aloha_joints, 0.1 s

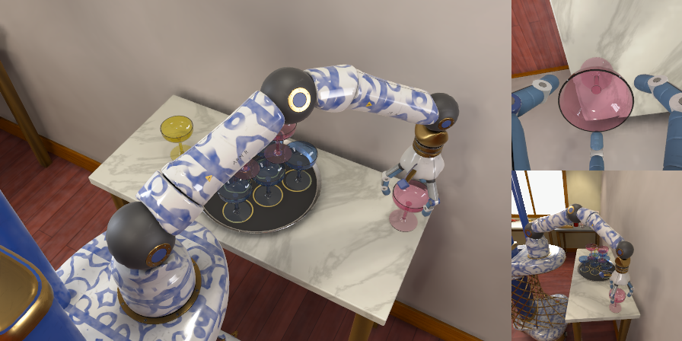R joints 20 62 -32 61 31 65 -101, 556 -350 109, 0 -1 -100, 65 76 0, 98, tips 0 -57 146, 49 28 146, -49 28 147. Torso joints 520. Base. Camera -230 -405 1011, 56 34 -75, 49 -87 -3
[0.343, 1.085, -0.566, 1.063, 0.548, 1.126, -1.755, 0.69, 0.000, -0.057, 0.146, 0.049, 0.028, 0.146, -0.049, 0.028, 0.147, 0.520, 0.000, 0.000, 0.000]

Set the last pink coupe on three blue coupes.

[0.343, 1.085, -0.566, 1.064, 0.548, 1.126, -1.755, 0.61, 0.000, -0.051, 0.146, 0.044, 0.026, 0.146, -0.045, 0.025, 0.147, 0.520, 0.000, 0.000, 0.000]
